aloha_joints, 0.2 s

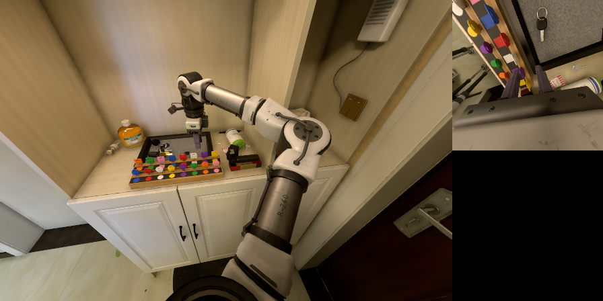R joints 50 111 -82 89 -69 97 -36, 768 -14 109, 1 0 -100, 98 -20 1, 33. Torso joints 688. Base. Head -12 38. Camera 254 -18 459, 77 -17 -61, -21 -98 0
[0.868, 1.945, -1.430, 1.561, -1.201, 1.695, -0.625, 0.30, 0.688, 0.000, 0.000, 0.000, -0.212, 0.662]

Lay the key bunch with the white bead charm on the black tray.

[1.033, 1.946, -1.356, 1.699, -1.167, 1.714, -0.684, 0.30, 0.688, 0.000, 0.000, 0.000, -0.213, 0.662]
